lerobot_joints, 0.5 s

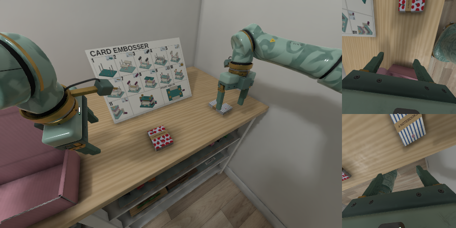R joints 117 57 -92 90 -125 129 -14, 542 -350 105, -15 2 -99, 4 -100 -2, 90. L joints 124 38 -88 125 124 -107 35, 484 113 147, 31 -6 -95, -95 -6 -31, 80. Torso joints 169. Base. Head -16 42. Camera 229 -23 406, 71 -20 -67, -27 -96 0
{"right_j1.pos": 117.3, "right_j2.pos": 57.1, "right_j3.pos": -92.4, "right_j4.pos": 90.4, "right_j5.pos": -124.8, "right_j6.pos": 128.6, "right_j7.pos": -14.2, "right_grip.pos": 82, "left_j1.pos": 124.4, "left_j2.pos": 37.8, "left_j3.pos": -88.3, "left_j4.pos": 124.6, "left_j5.pos": 124.3, "left_j6.pos": -106.9, "left_j7.pos": 34.6, "left_grip.pos": 73, "t1.pos": 169.4, "forward.pos": 0.0, "left.pos": 0.0, "turn_left.pos": 0.0, "pan.pos": -16.0, "tilt.pos": 42.1}

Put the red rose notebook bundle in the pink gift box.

{"right_j1.pos": 113.9, "right_j2.pos": 35.8, "right_j3.pos": -102.2, "right_j4.pos": 46.5, "right_j5.pos": -124.2, "right_j6.pos": 123.0, "right_j7.pos": -51.1, "right_grip.pos": 94, "left_j1.pos": 119.0, "left_j2.pos": 25.8, "left_j3.pos": -95.5, "left_j4.pos": 120.3, "left_j5.pos": 103.1, "left_j6.pos": -95.8, "left_j7.pos": 81.1, "left_grip.pos": 93, "t1.pos": 169.6, "forward.pos": -0.3, "left.pos": 0.1, "turn_left.pos": 0.0, "pan.pos": -15.9, "tilt.pos": 42.1}
